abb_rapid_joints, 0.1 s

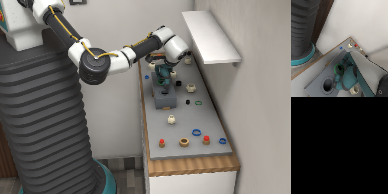R joints 3 57 97 92 -83 -69, 377 -405 84, 0 0 -100, 27 96 0, 23, tips 17 21 107, 17 72 108, 6 45 64, -10 42 58, -22 41 52. Torso joints 440. Base. Camera -375 -1362 796, 48 69 -54, 81 -59 -3
MoveAbsJ [3.3,57.3,96.8,91.9,-82.8,-68.8], vmax, fine, tool0;
g_MoveTo 22.7;
Set_thumb [16.5,20.6,106.7];
Set_index [17.0,71.9,107.7];
Set_middle [6.2,44.7,64.4];
Set_ring [-9.7,41.8,58.0];
Set_little [-21.8,41.4,52.2];
Set_torso [440.0];
Set_base [0.0,0.0,0.0];

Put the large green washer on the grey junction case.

MoveAbsJ [-2.2,64.5,93.5,99.4,-76.6,-73.3], vmax, fine, tool0;
g_MoveTo 7.3;
Set_thumb [16.4,23.7,105.5];
Set_index [17.2,67.1,106.2];
Set_middle [6.2,44.7,64.3];
Set_ring [-9.8,41.2,58.5];
Set_little [-21.3,40.6,52.8];
Set_base [0.0,0.1,0.0];
